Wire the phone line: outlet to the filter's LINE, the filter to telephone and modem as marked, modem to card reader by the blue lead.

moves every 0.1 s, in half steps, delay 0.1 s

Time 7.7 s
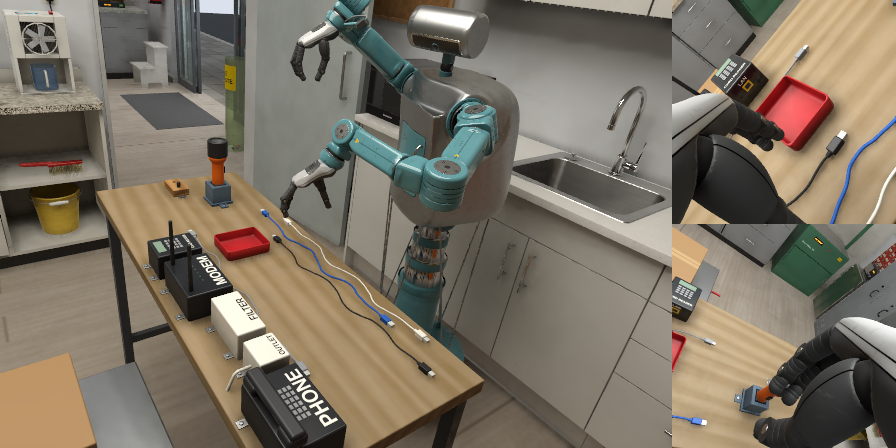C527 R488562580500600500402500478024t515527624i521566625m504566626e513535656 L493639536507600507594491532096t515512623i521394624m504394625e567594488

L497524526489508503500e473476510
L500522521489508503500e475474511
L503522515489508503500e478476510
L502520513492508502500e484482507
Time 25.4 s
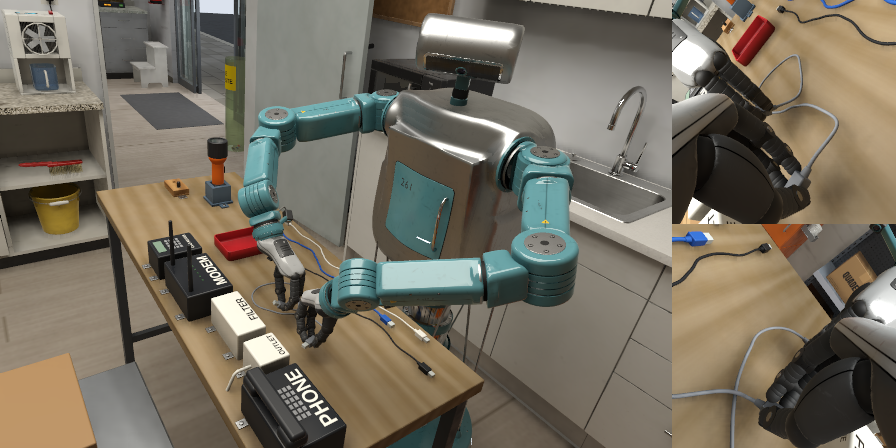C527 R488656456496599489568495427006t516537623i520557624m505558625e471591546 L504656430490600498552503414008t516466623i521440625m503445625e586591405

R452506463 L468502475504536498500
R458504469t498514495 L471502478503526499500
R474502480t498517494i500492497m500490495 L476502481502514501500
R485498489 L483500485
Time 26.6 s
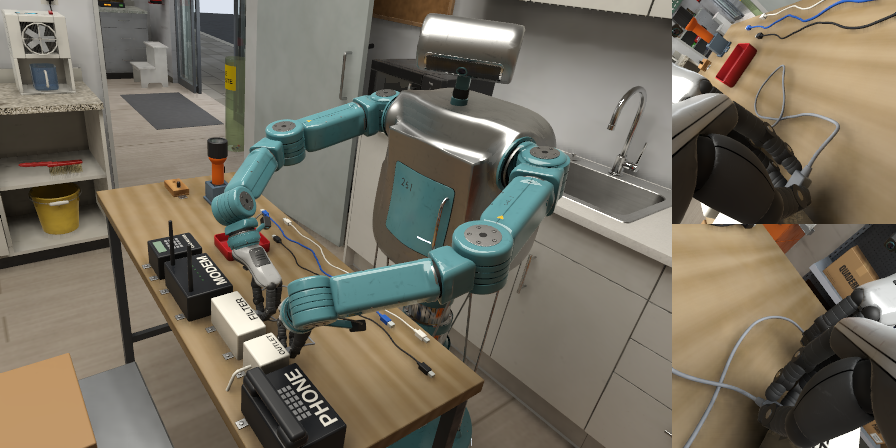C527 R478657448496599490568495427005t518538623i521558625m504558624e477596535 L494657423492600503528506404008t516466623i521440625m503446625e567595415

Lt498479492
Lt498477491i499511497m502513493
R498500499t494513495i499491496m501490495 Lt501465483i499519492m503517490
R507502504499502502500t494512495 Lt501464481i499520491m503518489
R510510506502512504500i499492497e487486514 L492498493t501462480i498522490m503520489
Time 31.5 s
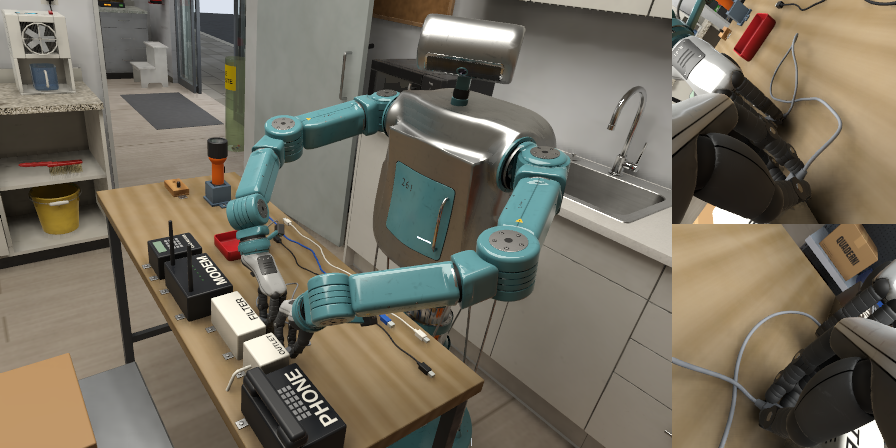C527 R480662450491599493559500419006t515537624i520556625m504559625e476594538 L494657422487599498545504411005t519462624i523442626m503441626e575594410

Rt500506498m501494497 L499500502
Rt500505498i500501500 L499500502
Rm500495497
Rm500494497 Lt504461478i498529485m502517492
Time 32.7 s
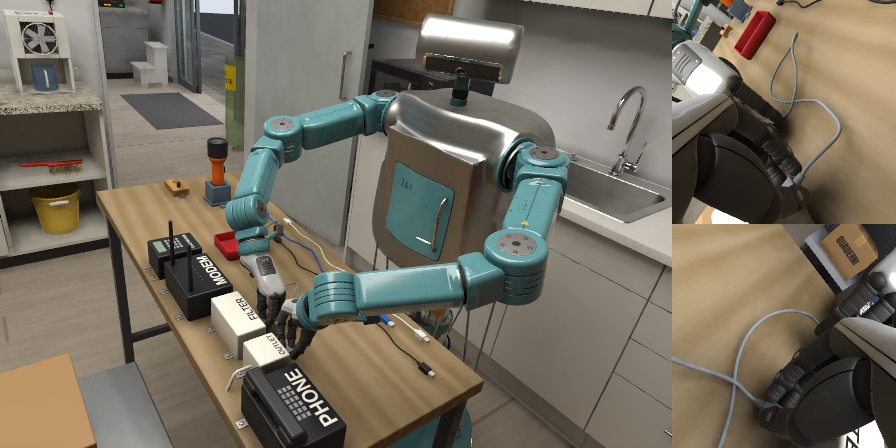C527 R479662449491599494559500419006t516537624i521556625m504558625e476594538 L495657423485599497547504412013t516467624i521440625m503439625e578594408

Rt500511497 Lt499501500i500499500m501499500
Rt499510497i500498500 Li500501500
Rt500512497 Lt500499500
Lt500495500i500504500m500504500
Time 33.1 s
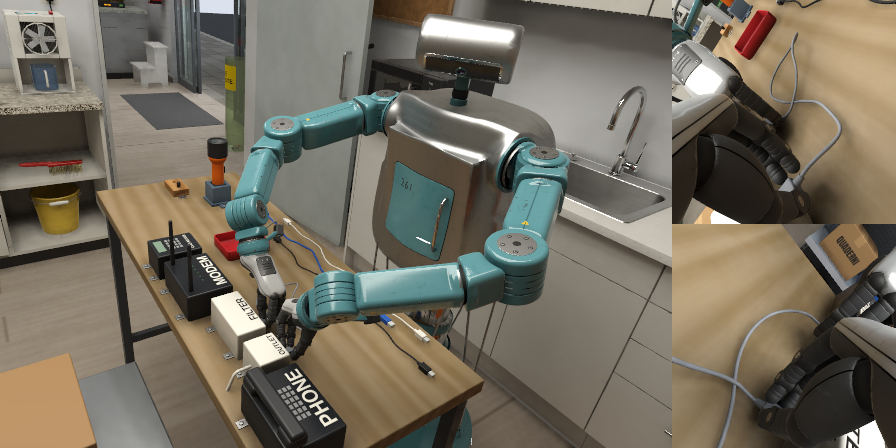C527 R479662449491599494559500419006t516536624i521556625m503558625e476594538 L495657423485599497547504412016t515469624i521438625m505438625e579594408

Rt499510497i500499500m501492497
Rt499508497i500500499m501493497 L500500500i500504500m499504500
Rt499506498i500501500m501495498 Lt500501500i500504500m499504500
Rt499504499i500502500m501496498 L500500500i500504500m500499500
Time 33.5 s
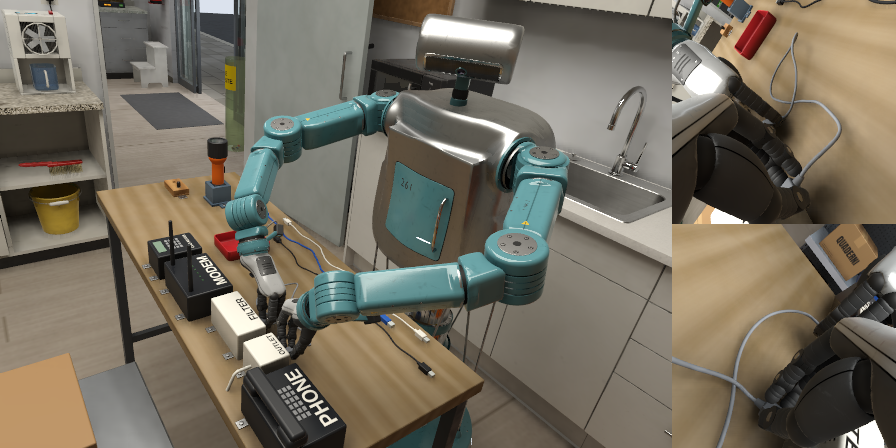C527 R479662449491599494559500419006t515536624i521556625m503558626e476594538 L495657423485599497547504412010t515466625i521442625m504441625e579594408

Rt499505499i500501501m501494498 Li500505500
Rt499507498m501493497 Lt501492498i500503499m500503499
Lt503477492i499513494m500509497
Rt499506498m500495497 Lt505464482i499522488m501514494
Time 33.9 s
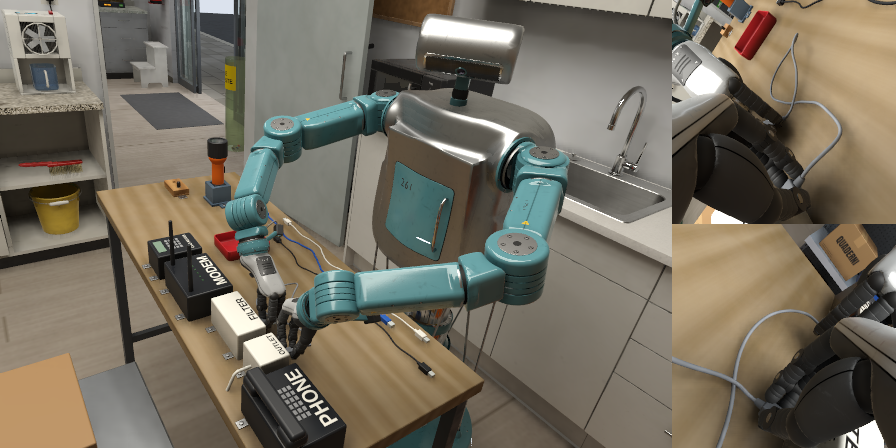C527 R479662449491599494559500419007t515536625i521556625m504558626e476594538 L495657424485599497547504412009t515467624i521444626m504441625e579594408

Rt499505499m500496498 Lt506460479i498525487m501514493
Rt499503499i500502500 L496500495i499524487m501514493
L491498488e487494506
Rm500496499 L485498482t505461479i498525487m500515493e481494510
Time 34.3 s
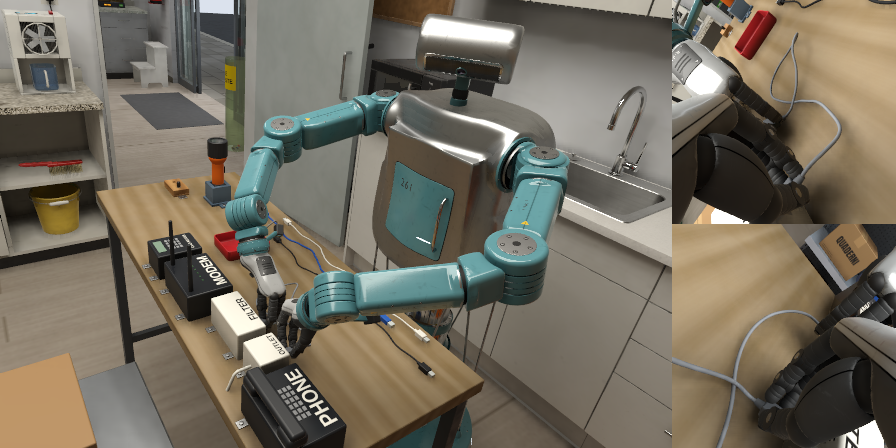C527 R479662449491599494559500419007t515535625i521556625m504559626e476594538 L495657423486599497546504412005t516464624i521445625m505442625e578593409

Rt499505499m500495498 L479498476
Rt500508497i500499500m501493497 L477498473
L477498473t503462478i497528485m502517492
L483498481
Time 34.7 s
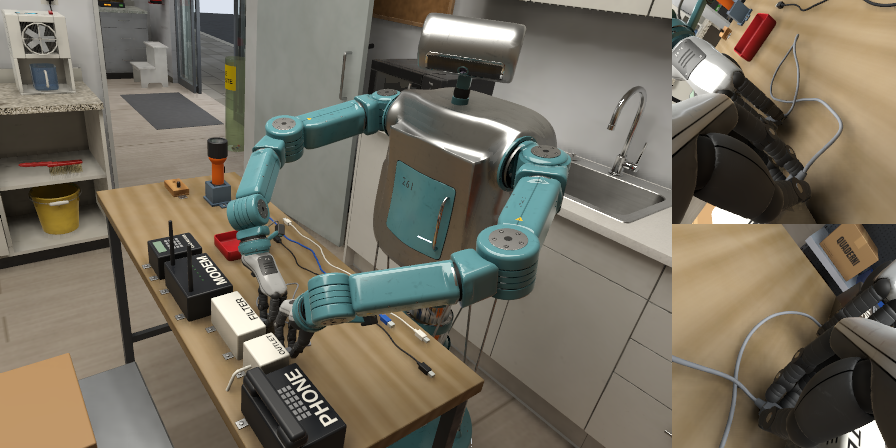C527 R480662450491599493559500419007t515536624i521556625m504559626e476594538 L494657422487599498545504411005t519462624i522443626m502442626e575594410

Rt499508498 L496500495
Rt499511497i500497499m500492496 L501502503
Rt500512496m500491496
Rt500512496 L497502501
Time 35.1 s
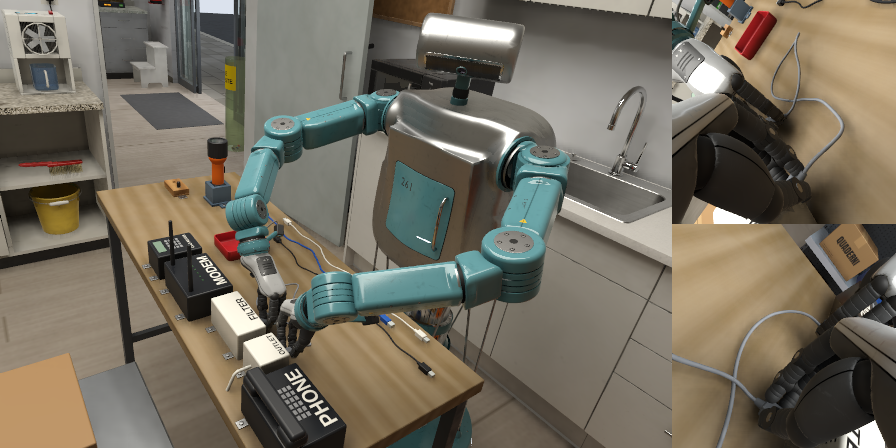C527 R479662449491599494559500419006t516536624i521556625m504558626e476594538 L494657423485599497546504411005t518463624i522444625m505442626e577593409

Rt499510497i500498500m500493497
Rt499509497i500499500
Rt499507498m501495498
Rt500502499m501498499
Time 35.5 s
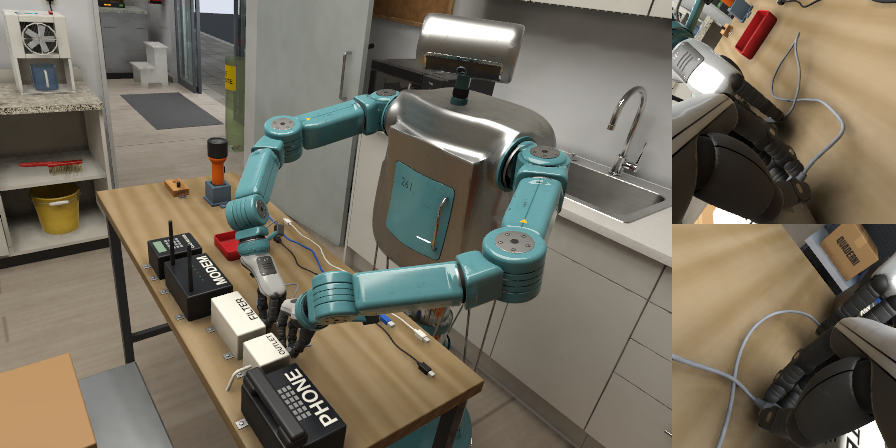C527 R479662449491599494559500419006t516536624i521556625m503558626e476594538 L494657423485599497547504412005t518463624i522444625m505442626e578593409

R498502499t500499500i500501500m500501500
Rt500499500i500502500m500501500
Rt500499500i500503500m500502500
R500506500t500498500i500504500m500502500
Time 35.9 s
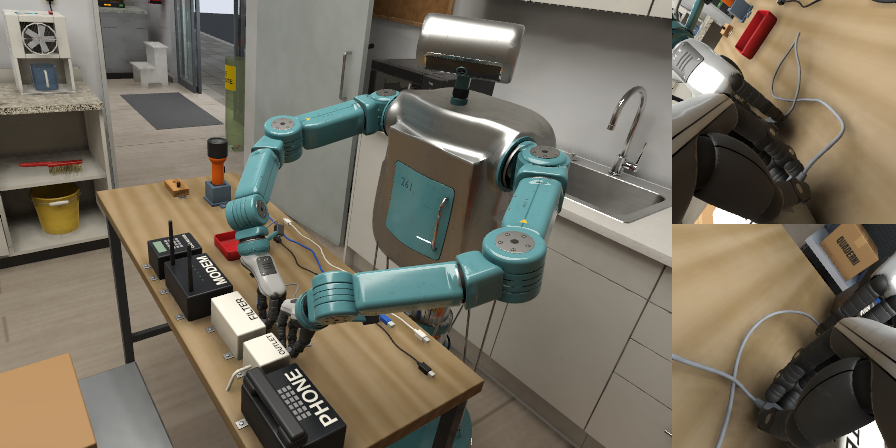C527 R479662449491599494559500419009t516535624i521556624m504560626e476594538 L494657423485599497547504412005t518463624i522444625m505442626e578593409

R500508500t500494500i500508501m500506500
R499510502t500494500i500510501m500507499
R497510501i500510501
R498506499i500505500m500502499
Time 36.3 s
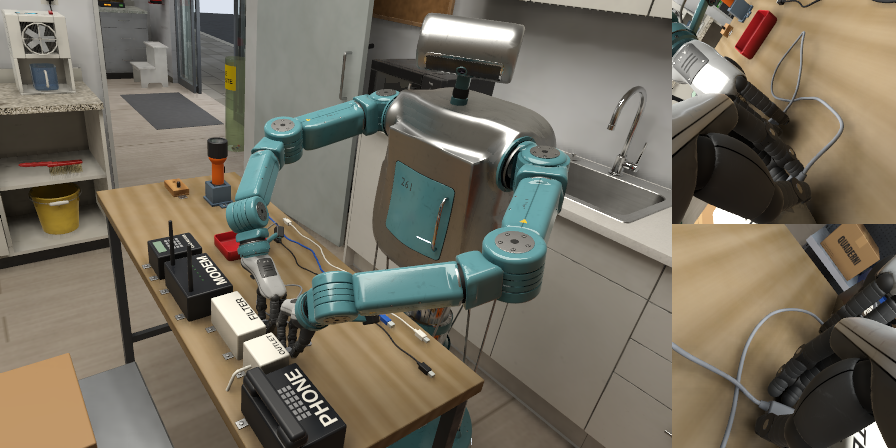C527 R480664449491599494559500419021t516529624i521565625m504566626e476595538 L494657423485599497547504412005t518463624i522444625m505442626e578593409

Ri500500501m500499500
Ri500498500
hold
hold
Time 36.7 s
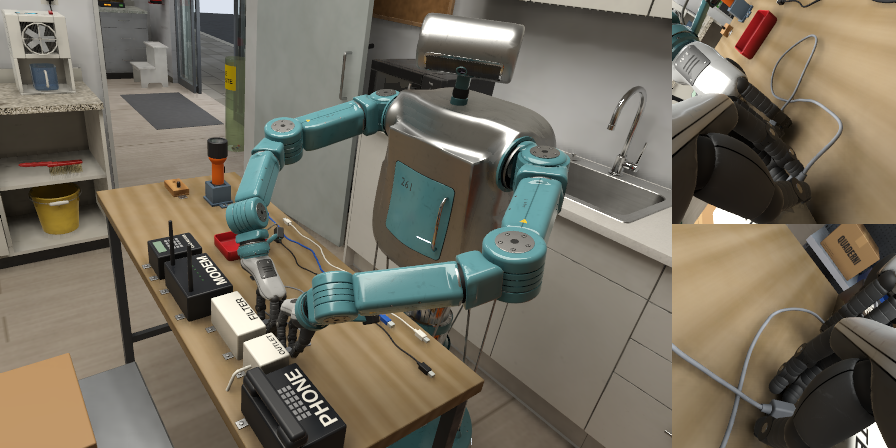C527 R480664449491599494559500419023t516528624i521566626m504566625e476595538 L494657423485599497547504412005t518463624i522444625m505442626e578593409

hold
hold
Rt500495500i500504500m500504500 L500502500t502463480i497526486m500516492
Rt500493500i500508500m500506500 Lt500475489i498516492m499509495
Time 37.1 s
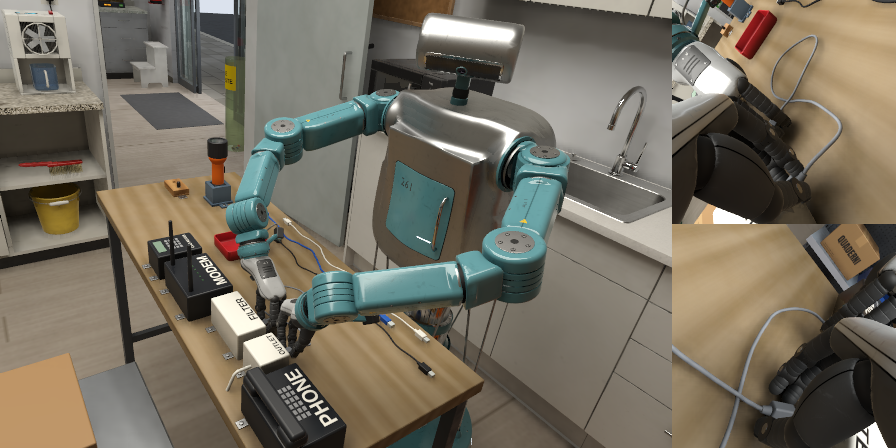C527 R480664449491599494559500419023t516528624i521566625m504566625e476595537 L494657423485599497547504412005t518463624i522444625m505442626e578593409

Ri500509500 L500500500t498497498i499500498m499498498
R500498500i500508500 L502496501t497509500i500490500m499492499
R500492500 L507486504t497511500i499489500m500492499
R500486500i500500501 L516472505500498500500t498511501i499490501m500493500
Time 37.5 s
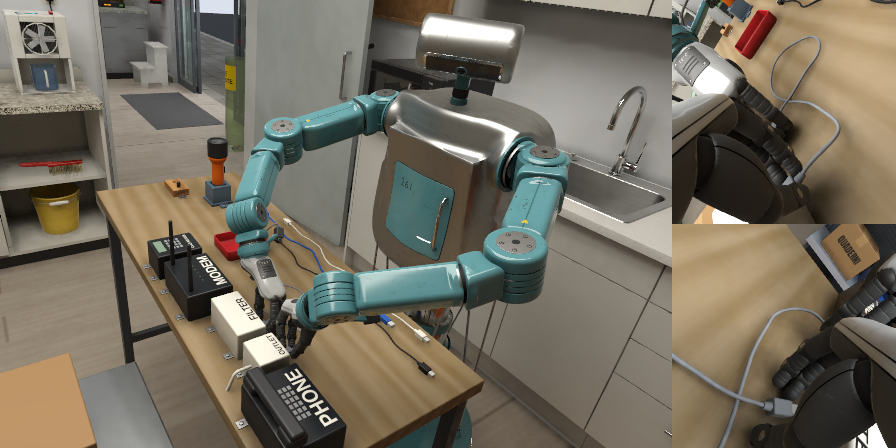C527 R479664449491599494559500419038t515522624i521576625m504572625e476595538 L495656423485599497547504412018t516469624i522437625m505436625e579593408

R503476502i500497500 L533462499500486500500t499505501i499496501m499497501
R507470504 L546456492500472500500t500501500i499500500m500500501
R506470506 L554464487501458498500i500502500m500501500e580458470
R506476506i500499500 L552478482502448497500t500499500e580458477
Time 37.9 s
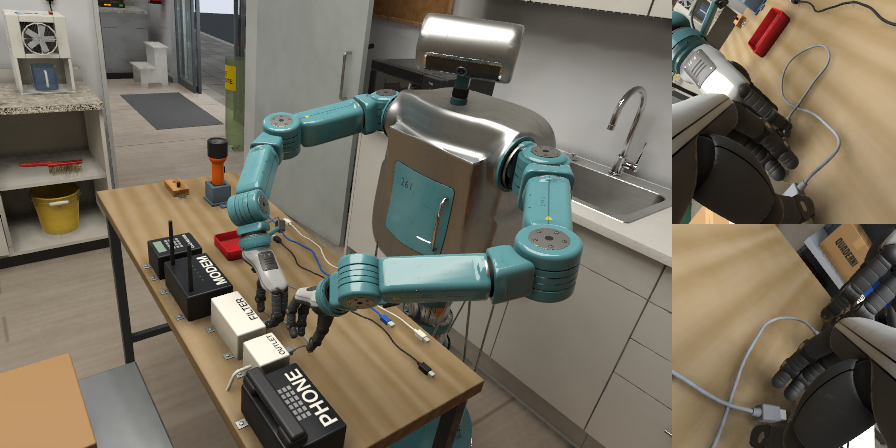C527 R480659450491599494559500419037t515521624i521573625m504572625e475593539 L502649422486599494558504419026t515474624i521433626m504433626e588588404

R502486504 L548490477504442498500t500499500e576464484
L545496475503440499500
L542500476503440499500
L540502475504442498500
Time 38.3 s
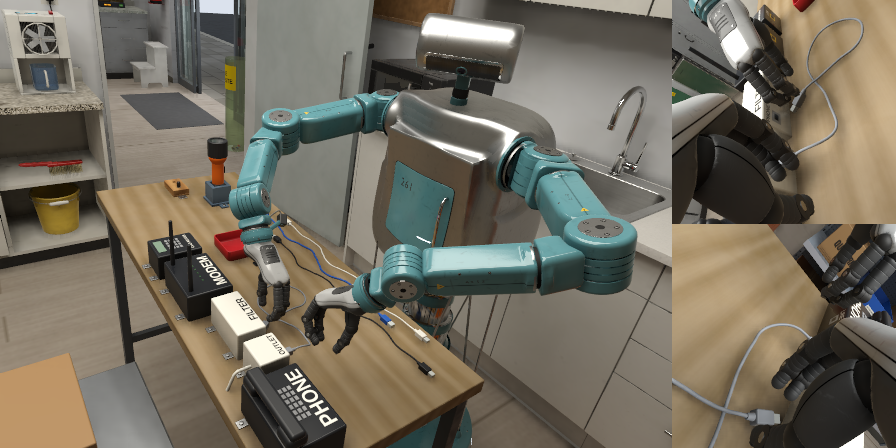C527 R481656450491599494559500419036t515521624i521572625m504572625e474590540 L512647417490599490586504449024t515473624i521434626m504434625e603580400

L538504474502442497500
L538504474501440498500
L538504474501440498500
L539504472501440498500
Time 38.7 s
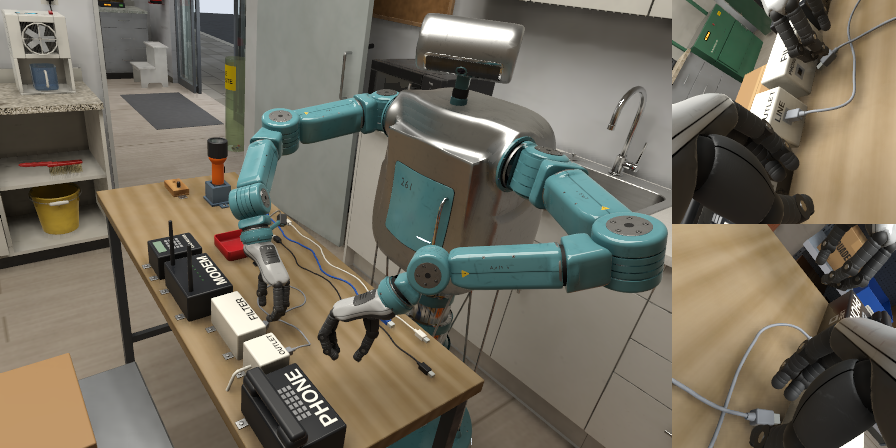C527 R481656450491599494559500419036t515521624i521572625m504572625e474590540 L521647412496599489599503488024t515473624i521434626m504434625e613578400

L539504472501440498500
L538504474501440498500
L536504474501442498500
L535504476503446499500
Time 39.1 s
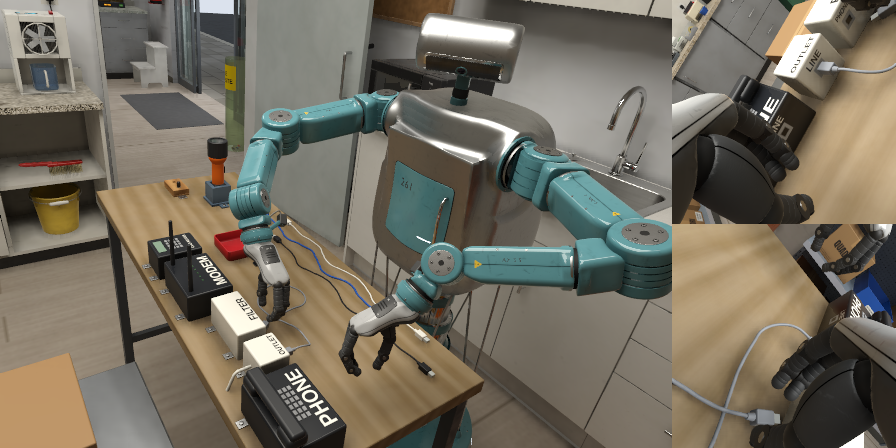C527 R481656450491599494559500419036t515521624i521572625m504572625e474590540 L529648407502599489595502530024t515473624i521434626m504434625e619581401

L528502479503456499500e504498500
L523502484501468498500
R500500500 L514502492499480497500
L507502495501490498500
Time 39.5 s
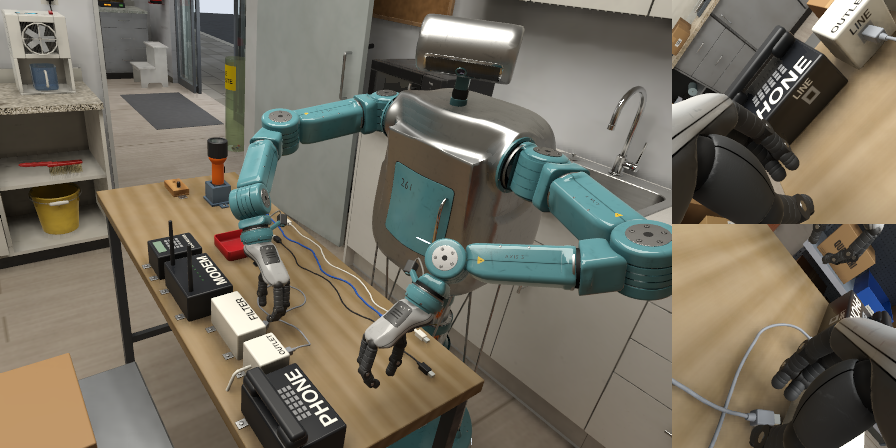C527 R481656450491599494559500419036t515521624i521572625m504572625e474591540 L535649403505600491583501556024t515473624i521434626m504434625e621581401

L503500499500496500500
hold
hold
hold
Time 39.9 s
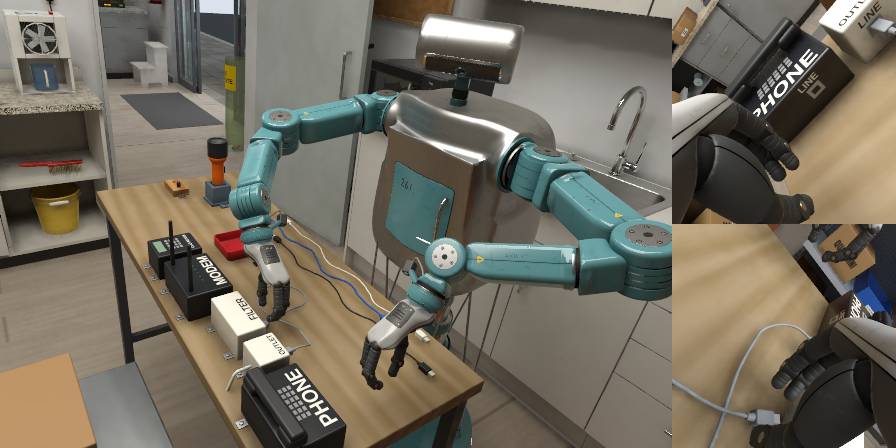C527 R481656450491599494559500419036t515521624i521572625m504572625e474590540 L535649402505599491581501559024t515473624i521434626m504434625e621581401

R499502497501490498500t500504500i500495500m500495500
R499504495501482498500
R497506494500474500500t500504500i500495500m500495500
R497508494500470500500t499500500i500499500m500499500
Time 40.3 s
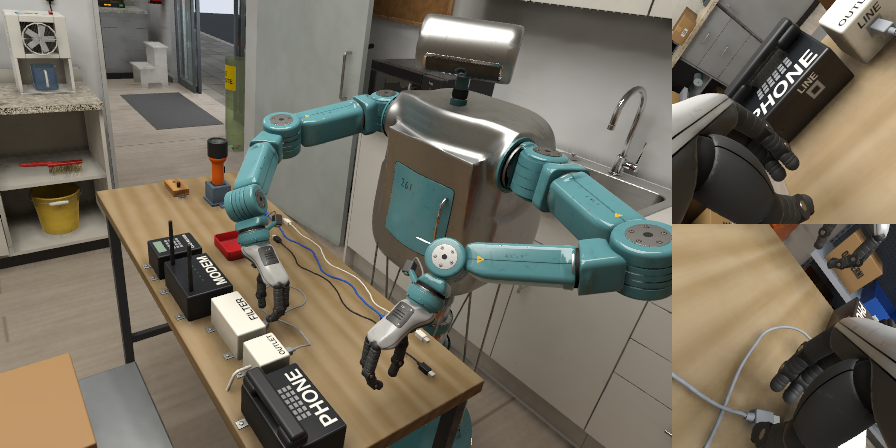C527 R481657450493600493566500424029t516524624i521568625m504568625e475592538 L535649402505599491581501559024t515473624i521434626m504434625e621581401

R497510494500470500500t500508499i500495499m500497499
R497512494500470500500t500501500i500499500m500499500
R495514493500468500500t500504499i500497499m500498499
R495520493502470501500t501511497i500492498m500496499
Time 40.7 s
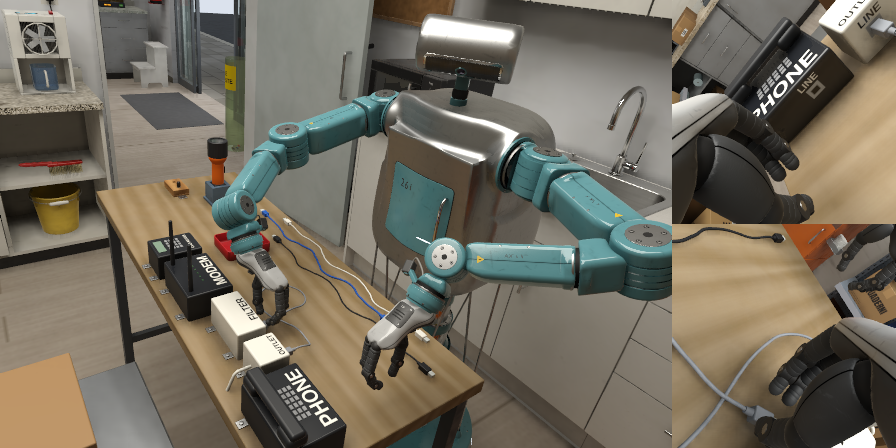C527 R480659448494599492581500441022t515528624i521565625m504566625e480596531 L535649402505599491581501559024t515473624i521434626m504434625e621581401

R499524495502478501500t500499500i500501500m500501500
R499524497500486500500i500503501
R500520500e546504460
R500512500
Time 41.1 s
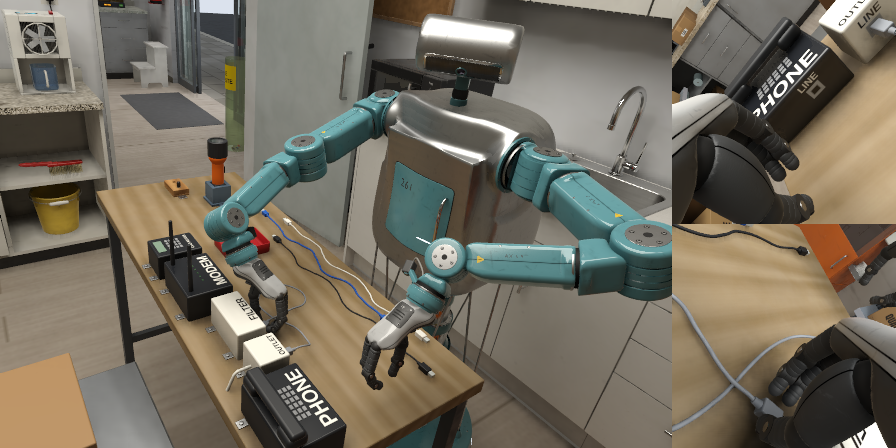C527 R480664447496600491588499453022t515529623i521565625m504566625e491598519 L535649402505599491581501559024t515473624i521434626m504434625e621581401

hold
L500502500
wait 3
Rt500504500i500496500m500496500
Rt500509500
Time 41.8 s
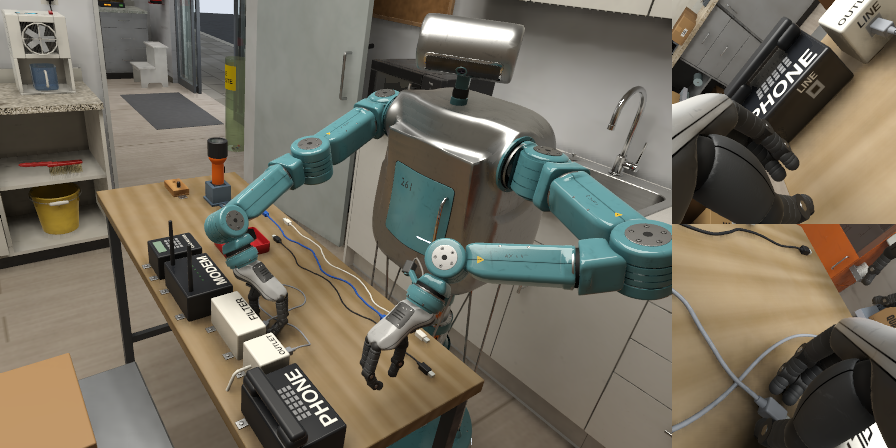C527 R480664447496600491588499453024t515527624i521566625m504567625e495598517 L535649402505599492581501559024t515473624i521434626m504434625e621581401

Rm500495500
R497504501t500503500i500495500m500495500
Rt500503500i500495500m500495500
Rt500497500i500495500m500501500
